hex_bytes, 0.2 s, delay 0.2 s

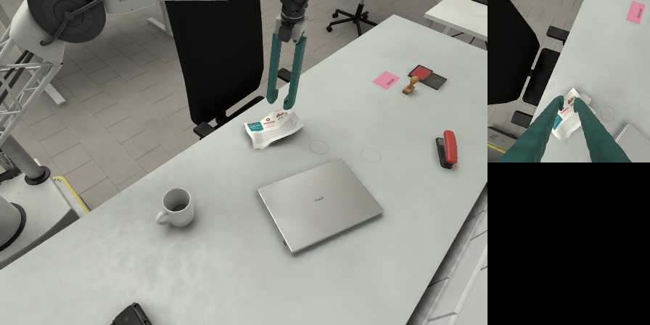R 160 674 812, 4 100 8, 86 0 -51, 36. Camera 1535, 3 79 61, 100 -4 0

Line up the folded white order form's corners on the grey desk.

8B18878617E47EE995D0C
